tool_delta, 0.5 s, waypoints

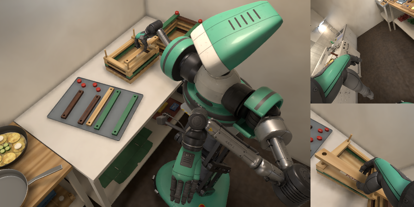R -112 1057 1308, 0 100 0, -78 0 62, 25, tips 15 26 124, 23 66 126, 6 66 125, -10 43 56, -19 37 58. L 55 793 341, 1 100 -1, 33 0 94, 96, tips 15 12 123, 21 -106 124, 4 -106 125, -13 -107 122, -28 -104 102. Base. Camera 1244, -2 77 63, 100 3 0

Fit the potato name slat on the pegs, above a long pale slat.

R500498504500500500485t501514497i499492498m500494498r500500500l501500500 L500500500 B500500500
